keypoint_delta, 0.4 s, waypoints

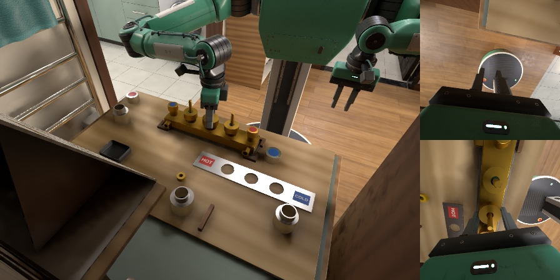R 7 481 588, -2 100 -1, 14 2 99, 50. L 399 442 609, 0 100 0, -90 0 43, 26. Camera 560, 1 70 72, 100 -1 0

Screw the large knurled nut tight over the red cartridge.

R499500500499500491503500510 L500500500
